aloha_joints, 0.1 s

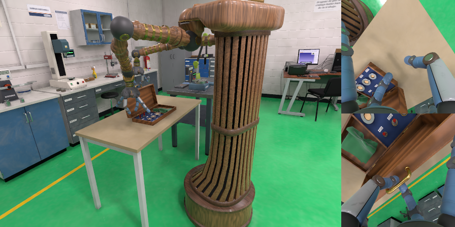R joints -19 90 -108 41 101 -76 37, 749 282 270, 5 1 -100, 92 39 5, 1, tips 0 -10 179, 146 0 158, 0 11 179, -146 0 157. L joints 93 102 -125 127 77 -55 -33, 394 538 181, 0 0 -100, -39 92 0, 49, tips 0 34 179, 143 0 160, 0 -34 179, -146 0 157. Torso joints 466. Base. Camera -815 1125 641, 74 -57 -35, -62 -78 -4
[1.631, 1.773, -2.184, 2.211, 1.349, -0.956, -0.582, 0.25, 0.000, 0.034, 0.179, 0.143, 0.000, 0.160, 0.000, -0.034, 0.179, -0.146, 0.000, 0.157, -0.336, 1.568, -1.878, 0.723, 1.767, -1.327, 0.639, 0.01, 0.000, -0.010, 0.179, 0.146, 0.000, 0.158, 0.000, 0.011, 0.179, -0.146, 0.000, 0.157, 0.466, 0.000, 0.000, 0.000]

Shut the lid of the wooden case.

[1.631, 1.772, -2.184, 2.211, 1.349, -0.956, -0.581, 0.25, 0.000, 0.034, 0.179, 0.147, 0.000, 0.156, 0.000, -0.034, 0.179, -0.145, 0.000, 0.158, -0.332, 1.570, -1.879, 0.733, 1.767, -1.326, 0.644, 0.00, 0.000, -0.006, 0.179, 0.146, 0.000, 0.158, 0.000, 0.005, 0.179, -0.146, 0.000, 0.157, 0.466, 0.000, 0.000, 0.000]
